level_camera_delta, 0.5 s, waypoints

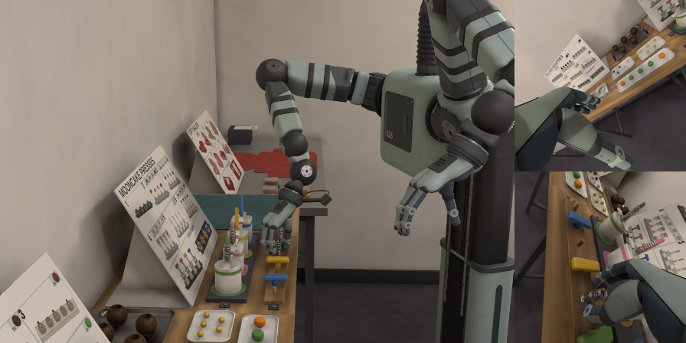R 44 598 1455, 0 100 0, -76 0 -65, 28, tips 13 19 104, 20 60 106, 5 59 105, -8 34 55. L 270 352 954, 0 100 0, 97 0 25, 81, tips 13 10 103, 18 -89 104, 3 -89 105, -11 -90 102. Base. Camera 625, 0 26 96, 100 2 0

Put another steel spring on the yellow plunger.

R500508500500500500494t500503500i500495500m500496500r500500500 L500500500500500500500 B500500500
